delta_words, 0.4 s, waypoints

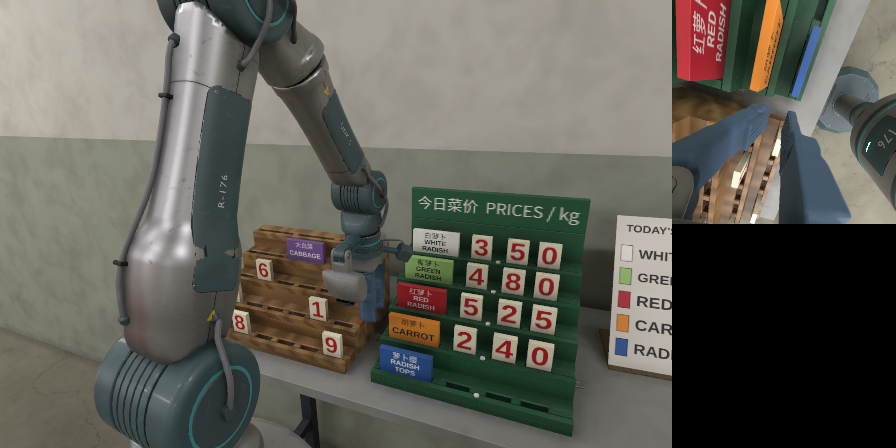R 38 454 719, 4 100 5, -44 7 -90, 20. Base. Camera 593, -2 35 94, 100 6 0

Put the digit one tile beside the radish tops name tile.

R left 107 up 8 away 91 tipleft 1
